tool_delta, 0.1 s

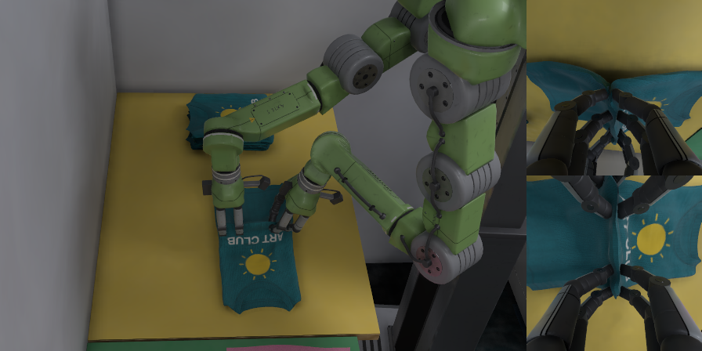R 3 1229 1090, 9 99 -5, 7 -5 -100, 2, tips 18 -6 147, 18 13 147, -18 11 146, -18 -8 146. L 114 1225 1096, -33 94 6, 5 8 -100, 1, tips 19 2 147, 18 -15 146, -18 -8 148, -18 9 148. Base. Camera 1293, 4 70 71, 100 -6 0

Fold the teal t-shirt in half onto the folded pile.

R501506485499500500498t500533477i500455467m500457469r500541469 L494504485501500499499t500468477i500543471m500546462r500455465 B500500500
